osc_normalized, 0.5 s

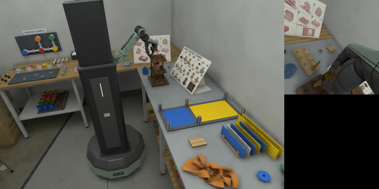R 216 -455 261, 0 0 -100, 51 -86 0, 14, tips 21 33 148, 21 77 150, 8 54 84, -14 51 75. Base. Camera -1389 -131 885, 83 -11 -54, -18 -98 -7

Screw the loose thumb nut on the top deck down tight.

[0.000, 0.000, 0.000, 0.000, 0.000, 0.000, 0.92, -0.129, 0.056, 0.001, 0.120, -0.057, 0.001, 0.000, 0.000, 0.000, 0.000, 0.000, 0.000, 0.000, 0.000, 0.000]
